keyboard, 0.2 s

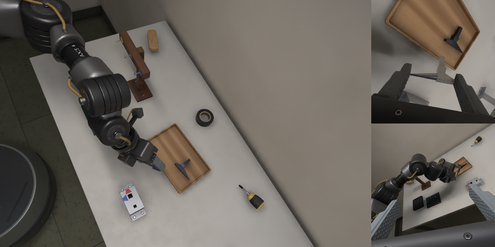R -284 354 50, 67 49 55, 42 36 -83, 110. L 22 721 213, 50 86 -14, 75 -50 -42, 69. Camera 799, 15 89 43, 99 -17 0

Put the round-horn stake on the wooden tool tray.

L> d15 f5 w18 i13 e9 l1 x10
